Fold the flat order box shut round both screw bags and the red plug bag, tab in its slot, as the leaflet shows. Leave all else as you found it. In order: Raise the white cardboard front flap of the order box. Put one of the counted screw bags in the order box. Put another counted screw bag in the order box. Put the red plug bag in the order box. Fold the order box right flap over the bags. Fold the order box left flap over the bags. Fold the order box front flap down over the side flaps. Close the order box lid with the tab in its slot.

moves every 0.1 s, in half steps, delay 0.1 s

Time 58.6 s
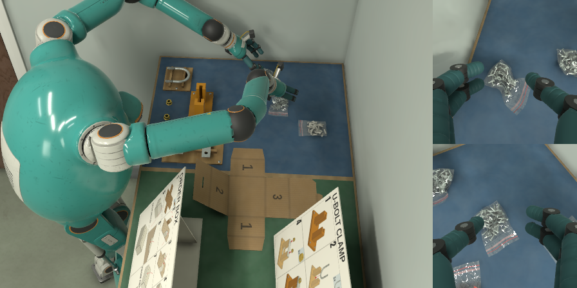C551 R553865598541575551585490448051t500466646i512533647m488533647e512793500 L535865639569570515511511401050t500534646i512467647m488467647e427797650

R495540507 L505538503
R493550509 L507548505
R494554511 L509554505
R498548512 L511550506
R502540512 L513538504
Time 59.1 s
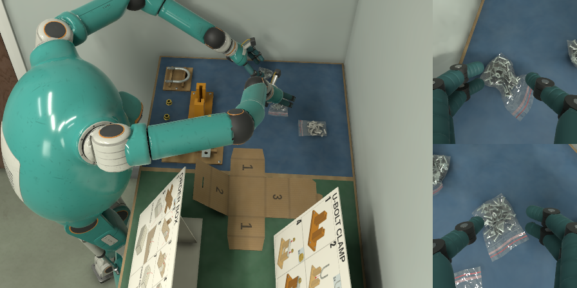C551 R551876600541575551585490448051t500466646i512533647m488533647e511801504 L536876640569571515511511401050t500534646i512467647m488467647e429805648

R504528510 L510526502
R505518507 L509514503
R503510506 L506510501
hold
R502502500
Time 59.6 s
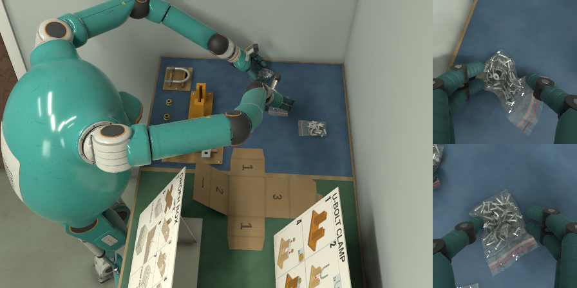C551 R552883603541575552585490448051t500466646i512533647m488533647e510806508 L539882641569570515510511401050t500534646i512467647m488467647e432810644

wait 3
Lm500501500
hold
Rt500504500i500495500m500495500 Lt500496500i500505500m500504500
Rt500505500 Lt500495500m500505500
Rt500505500i500494500m500494500 Lt500495500i500505500m500505500
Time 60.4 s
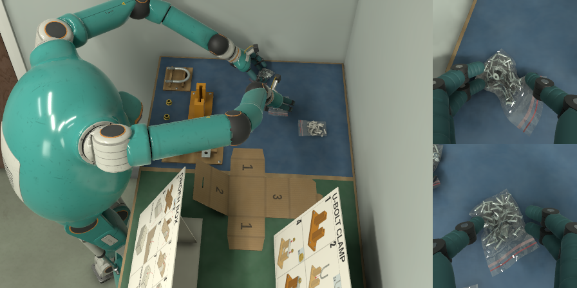C551 R552883603541575552585490448049t500466646i512532647m488533647e510806508 L539883641569570515511511401049t500533646i512468647m488468647e432810644

Rt500505500i500494500m500494500 Lt500495500i500506500m500505500
Rt500505500i500494500m500494500 Lt500495500i500506500m500505500
Rt500505500i500494500m500494500 Lt500495500i500506500m500505500
Rt500505500i500494500m500494500 Lt500494500i500506500m500505500
Rt500506500i500494500m500494500 Lt500494500i500506500m500506500
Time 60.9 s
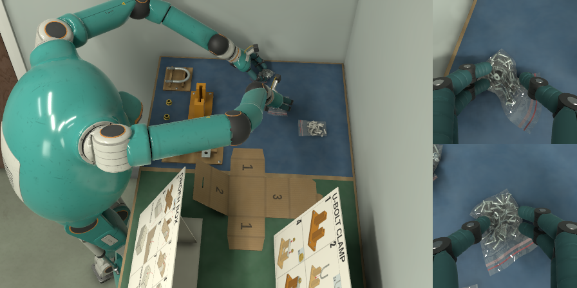C551 R552883603541575552585490448032t500474646i512523647m488524647e510806508 L539882641569570515511511401033t500526646i512477647m488474647e432810644

Rt500506500i500494500m500493500 Lt500494500i500506500m500506500
Rt500506500i500494500m500493500 Lt500494500i500506500m500506500
Rt500506500i500494500m500493499 Lt500494500i500506500m500507500
Rt500506500i500494500m500492499 Lt500494499i500506499m500507499
Rt500506500i500494500m500492499 Lt500493499i500506500m500508499
